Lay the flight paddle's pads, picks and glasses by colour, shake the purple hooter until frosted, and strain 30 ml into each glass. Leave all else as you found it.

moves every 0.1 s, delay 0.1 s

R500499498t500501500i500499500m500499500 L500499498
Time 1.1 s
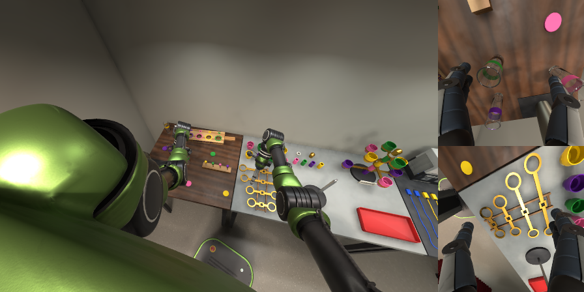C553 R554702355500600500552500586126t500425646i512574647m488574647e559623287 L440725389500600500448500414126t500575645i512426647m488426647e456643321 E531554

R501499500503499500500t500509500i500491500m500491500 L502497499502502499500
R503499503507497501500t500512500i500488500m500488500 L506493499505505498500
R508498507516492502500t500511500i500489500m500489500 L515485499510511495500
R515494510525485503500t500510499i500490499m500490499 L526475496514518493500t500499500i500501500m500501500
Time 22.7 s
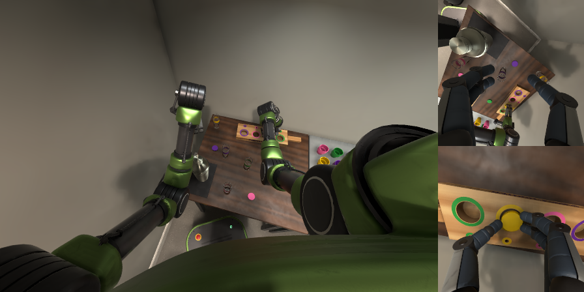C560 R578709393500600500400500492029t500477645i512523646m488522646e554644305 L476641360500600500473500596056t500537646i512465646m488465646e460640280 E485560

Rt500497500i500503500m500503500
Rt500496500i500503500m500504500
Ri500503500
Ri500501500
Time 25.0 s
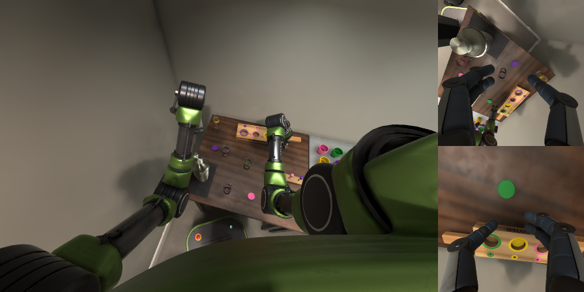C559 R583702367500600501400500491044t500469645i512530647m488531647e553654279 L476640360500600500473500596056t500537646i512465646m488465646e460640280 E485560

R503507480
hold
hold
hold
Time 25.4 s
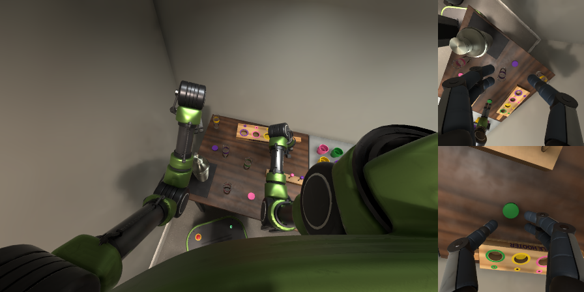C559 R585704358500600500400500491044t500469645i512530647m488531647e552655271 L476641361500600500473500596056t500537646i512465646m488465646e460640280 E485560

hold
R499504498
R499510498
R499519498
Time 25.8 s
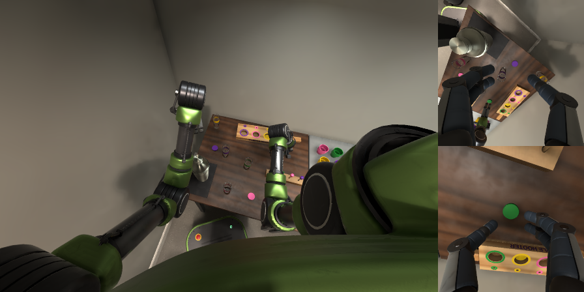C559 R585705357500600500400500492044t500469645i512530647m488531647e552655271 L476640361500600500473500596056t500537646i512465646m488465646e460640280 E485560

R499524498
R499523498
R500520498
R500516498
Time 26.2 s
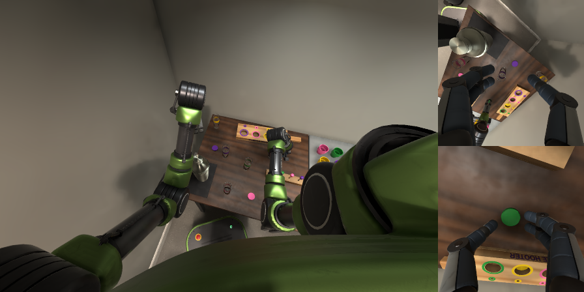C559 R585713357500600500400500492044t500469645i512530647m488531647e552655270 L476641361500600500473500596056t500537646i512465646m488465646e460640280 E485560

R500513499
hold
R499503499
hold
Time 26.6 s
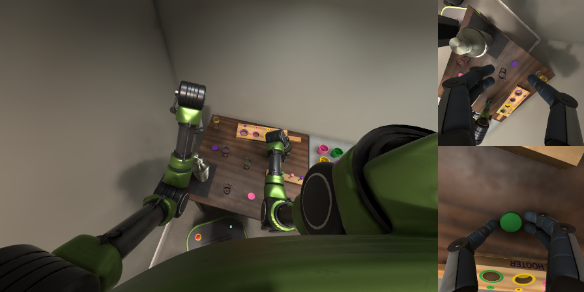C559 R585717357500600500400500491044t500469645i512530646m488530646e552655271 L476640361500600500473500596056t500537646i512465646m488465646e460640280 E485560

Rt500504500i500496500m500496500
Rt500505500m500495500
Ri500495500
Rt500505500i500496500m500495500
Rt500505500i500496500m500496500
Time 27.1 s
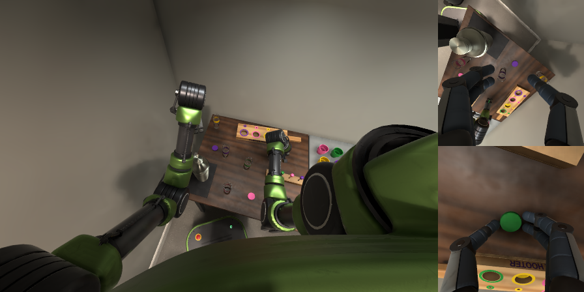C559 R585717357500600500400500491037t500472645i512527646m488526646e552655270 L476641361500600500473500596056t500537646i512465646m488465646e460640280 E485560

Ri500496500m500496500
Rt500505500i500496500m500496500
Rt500500501i500496500m500500501
Rt500501500i500501500
Rt500504498i500498499m500497499
Rt500507498i500496499m500495499
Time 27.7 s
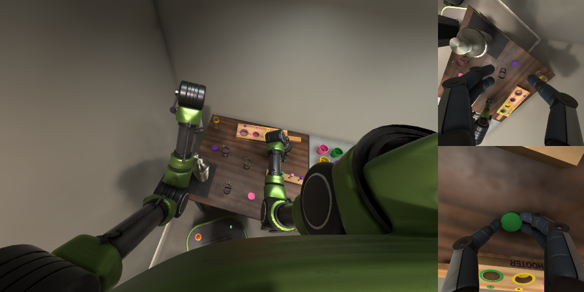C559 R585717357500600500400500492031t500475646i512523647m488523647e552655270 L476641361500600500473500596056t500537646i512465646m488465646e460640280 E485560

Rt500509497i500493498m500494498
R500500499
R500495499m500493499
R500489500
R502481506m500493498
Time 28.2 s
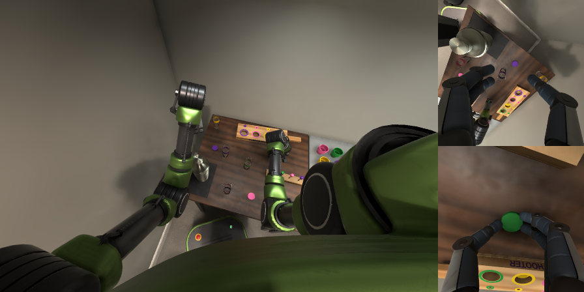C559 R585717357500600500400500491028t500477645i512522646m488523646e552655270 L476641361500600500473500596056t500537646i512465646m488465646e460640280 E485560

R505475515
R510471528
R514471540
R517474549
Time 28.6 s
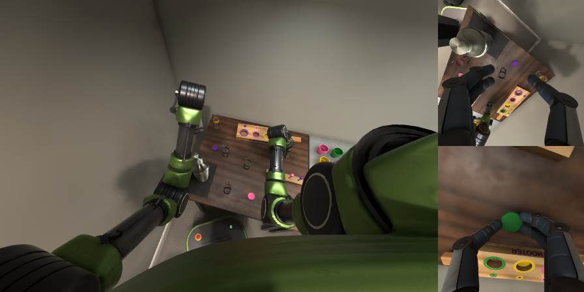C559 R586710362500600500400500492028t500477645i512522646m488522646e553655275 L476640361500600500473500596056t500537646i512465646m488465646e460640280 E485560

R519477553
R519482553
R517487549
R513494538
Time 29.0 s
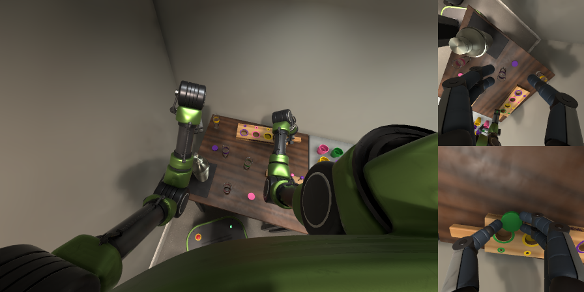C560 R592703378500600500400500492028t500477645i512522646m488522646e557650292 L476641360500600500473500596056t500537646i512465646m488465646e460640280 E485560

R509500526
R505502513
R502501505
hold
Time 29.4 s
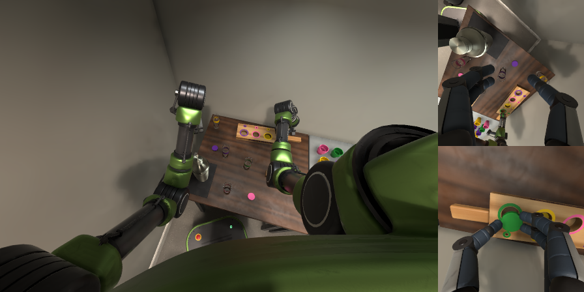C560 R596702389500600500400500491028t500477645i512522646m488522646e560645303 L475641360500600500473500596056t500537646i512465646m488465646e460640280 E485560

hold
hold
R499506499
R499514500
R499520500
